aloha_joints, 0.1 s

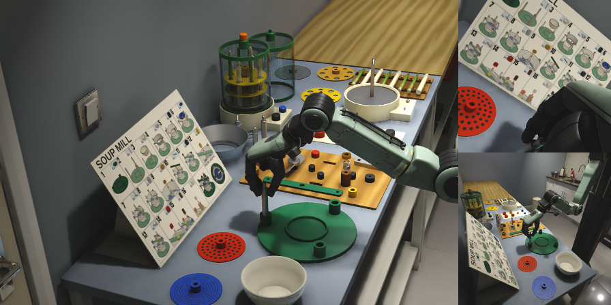R joints -18 15 106 -11 -84 15, 643 158 117, 3 0 -100, 100 1 3, 8, tips 20 43 148, 32 70 150, 8 69 150, -14 52 68. Torso joints 725. Base. Camera -67 1457 1059, 46 -74 -49, -86 -50 -6
[-0.310, 0.268, 1.851, -0.192, -1.472, 0.258, 0.07, 0.020, 0.043, 0.148, 0.032, 0.070, 0.150, 0.008, 0.069, 0.150, -0.014, 0.052, 0.068, 0.725, 0.000, 0.000, 0.000]

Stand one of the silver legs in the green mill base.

[-0.306, 0.301, 1.896, -0.188, -1.548, 0.239, 0.16, 0.020, 0.035, 0.148, 0.032, 0.078, 0.150, 0.008, 0.077, 0.149, -0.014, 0.051, 0.071, 0.725, 0.000, 0.000, 0.000]
